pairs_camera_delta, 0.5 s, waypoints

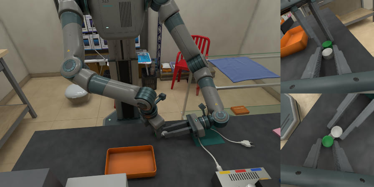R 80 196 751, 23 69 69, 55 49 -67, 30. L 129 192 756, -95 29 15, 2 -42 91, 31. Base. Camera 630, -3 -80 -60

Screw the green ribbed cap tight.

R: position x=-2 y=-5 z=+7 rotation rx=+1.3 ry=+43.2 rz=+32.3 grip=-3 | L: position x=+0 y=+0 z=+0 rotation rx=+0.0 ry=+0.0 rz=-0.2 grip=-10 | base forward=+0 left=+0 turn_left=+0.0
